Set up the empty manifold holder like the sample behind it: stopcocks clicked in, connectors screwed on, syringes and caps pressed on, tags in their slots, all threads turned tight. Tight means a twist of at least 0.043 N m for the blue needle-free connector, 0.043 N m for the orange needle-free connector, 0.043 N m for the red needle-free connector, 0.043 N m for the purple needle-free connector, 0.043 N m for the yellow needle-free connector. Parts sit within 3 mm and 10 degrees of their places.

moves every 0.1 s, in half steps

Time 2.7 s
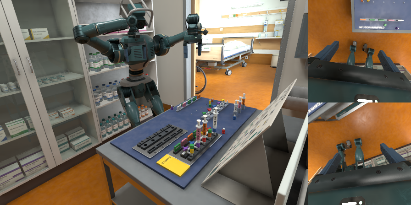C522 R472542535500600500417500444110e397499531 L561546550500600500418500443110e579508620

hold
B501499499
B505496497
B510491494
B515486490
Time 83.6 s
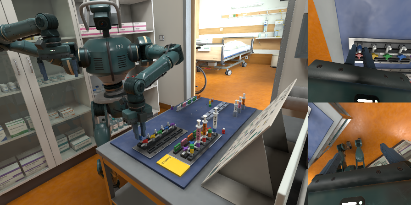C522 R400542440500600500403500478110e329498463 L480603412500600500582500557020e522529471

L500500500500440500500
L500500500500472500500
hold
hold
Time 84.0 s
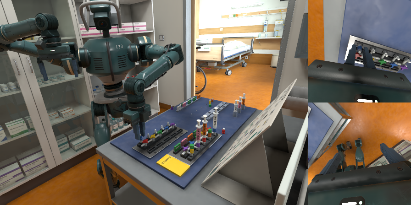C522 R400542440500600500403500478110e329498463 L480603412500600500563500577020e522529471

L500500500500502500497
hold
L500500500500500500497
hold
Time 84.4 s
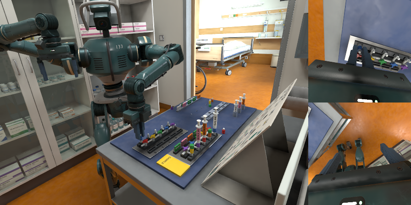C522 R400542440500600500403500478110e329498463 L480603412500600500564500577014e522529471

L500500500500500500497
hold
L500500500500500500497
hold
L500500500500516500500
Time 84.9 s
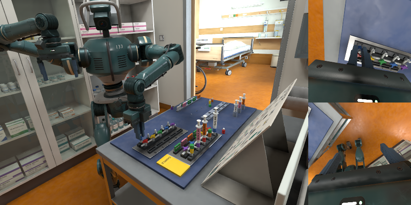C522 R400542440500600500403500478110e329498463 L480603412500600500565500576012e522529471

L500500500500542500500
L500500500500570500500
L500500500500592500500
L500500500500604500500
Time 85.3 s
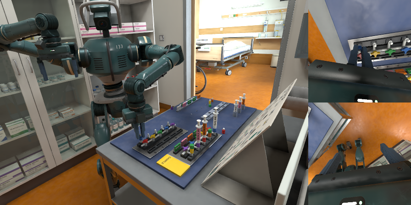C522 R400542440500600500403500478110e329498463 L480603412500600500595500531012e523530471

L499500498500606500500
L499500498500608500500
L499500498500608500500
L499500498500608500500
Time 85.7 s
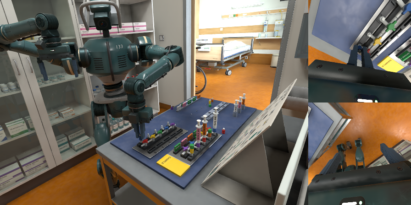C522 R400542440500600500403500478110e329498463 L481603412500600500589500454012e523531471

L499500498501608502500
L497500499501608502500
L497500499498608501500
L497500499498608501500
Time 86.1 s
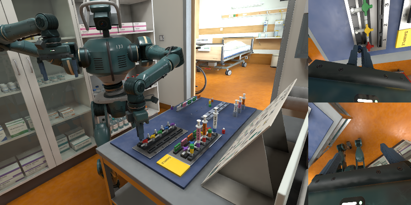C522 R400542440500600500403500478110e329498463 L481603412500600500530500405012e523532472

L497500499501608502500
L497500499501606502500
L498500501500608500500
L498500501500608500500e499494498
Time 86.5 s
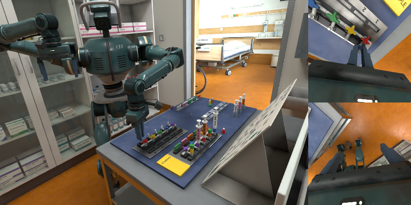C522 R400542440500600500403500478110e329498463 L481603412500600500454500411012e523533472

L498500501501608502500
L498500501501608502500
L498500501501608502500
L498500501500608500500
